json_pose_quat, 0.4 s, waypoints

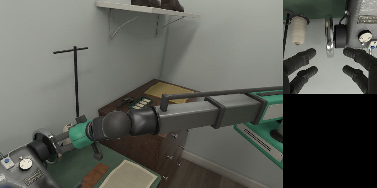R 91 957 170, 59 57 -57, -70 72 0, 46, tips 18 -31 146, 18 31 146, -18 31 146, -18 -31 146. Camera -445 887 583, 87 -28 -41, -26 -96 11
{"arm": {"position": [0.091, 0.957, 0.170], "rotation": [0.429, -0.332, 0.821, 0.176], "gripper": 0.046, "thumb": [0.018, -0.031, 0.146], "index": [0.018, 0.031, 0.146], "middle": [-0.018, 0.031, 0.146], "ring": [-0.018, -0.031, 0.146]}}

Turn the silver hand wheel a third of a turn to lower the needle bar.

{"arm": {"position": [0.135, 1.000, 0.159], "rotation": [0.433, -0.332, 0.820, 0.175], "gripper": 0.015, "thumb": [0.018, -0.020, 0.144], "index": [0.018, 0.015, 0.143], "middle": [-0.018, 0.016, 0.143], "ring": [-0.018, -0.016, 0.143]}}
